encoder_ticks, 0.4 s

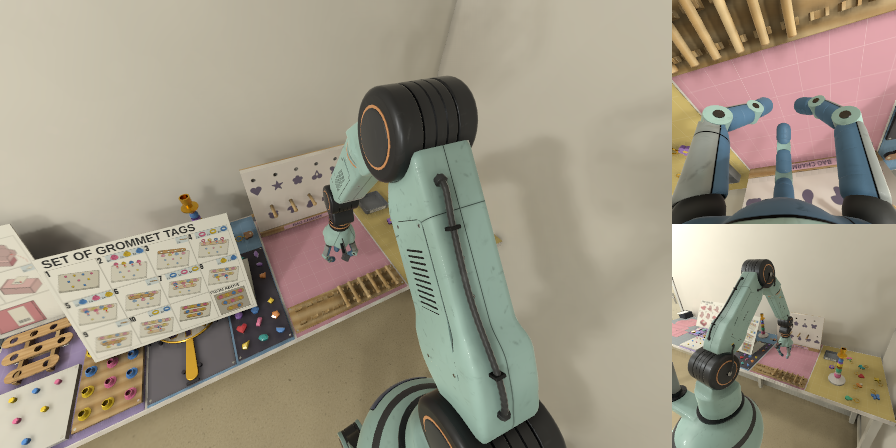R joints 4 34 109 1 29 -51, 479 -35 899, 4 0 -100, 69 72 3, 28, tips 0 -23 146, 19 11 146, -19 11 146. Torso joints 310. Base. Head -25 47. Camera 42 176 1562, 62 -29 -73, -42 -91 0
2095,2437,3286,2062,2382,1466,28,0,-23,146,19,11,146,-19,11,146,310,0,0,2048,1764,2583

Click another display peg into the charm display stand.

2062,2465,3383,2047,2319,1361,29,0,-23,146,20,11,146,-20,11,147,310,0,0,2048,1764,2583
